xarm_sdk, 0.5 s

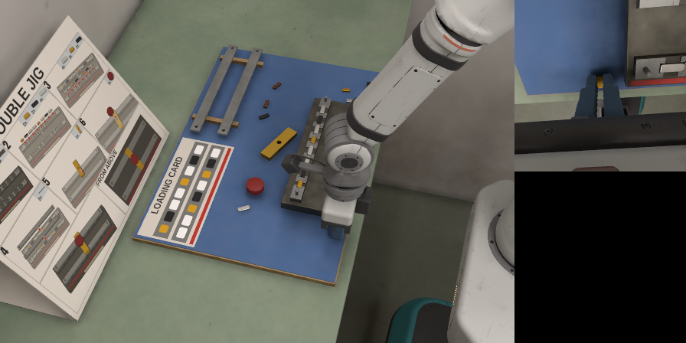R 384 82 26, 1 0 -100, 8 -100 0, 7. Camera 269 738 991, 23 -59 -77, -94 -33 -3
arm.set_servo_cartesian([384.3, 82.1, 26.0, 179.9, -0.5, 4.4])
arm.set_gripper_position(52)

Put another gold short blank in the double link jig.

arm.set_servo_cartesian([383.9, 82.5, 48.1, 179.9, -0.5, 4.3])
arm.set_gripper_position(0)
